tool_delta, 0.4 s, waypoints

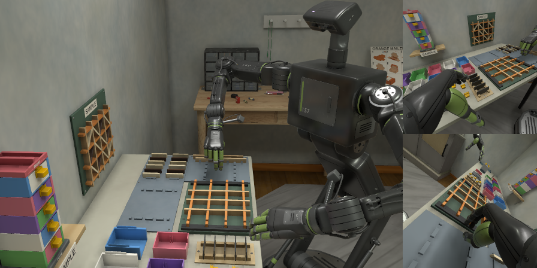R 54 670 1285, -1 99 -15, -7 -15 -99, 15, tips 15 32 124, 24 62 126, 6 62 125, -10 40 66, -21 39 59. L 180 585 767, -3 85 53, 97 16 -20, 96, tips 15 12 123, 21 -106 124, 4 -106 125, -13 -107 122, -28 -104 102. Base. Camera 731, -1 38 92, 100 2 0

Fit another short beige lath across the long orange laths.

R494339486489499501501t500500500m500500500r500500499l500500500 L501500500
